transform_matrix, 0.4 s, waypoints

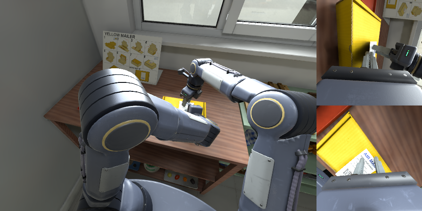R 551 38 89, 7 13 -99, 90 -44 0, 30. L 468 22 107, 76 30 -57, 58 6 81, 1. Base. Head 18 48. Camera 47 25 599, 63 21 -74, 32 -95 0
right matrix: 0.431 0.900 0.066 0.551 0.891 -0.436 0.130 0.038 0.145 0.003 -0.989 0.089; gripper: 0.030
left matrix: -0.278 0.583 0.763 0.468 0.952 0.064 0.298 0.022 0.125 0.810 -0.573 0.107; gripper: 0.001
base: 0.000 0.000 0.000
head: 0.322 0.836

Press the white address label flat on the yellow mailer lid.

right matrix: 0.429 0.901 0.064 0.551 0.892 -0.434 0.128 0.038 0.143 0.002 -0.990 0.086
left matrix: -0.276 0.583 0.764 0.467 0.953 0.061 0.298 0.021 0.127 0.810 -0.572 0.108; gripper: 0.018
head: 0.319 0.836
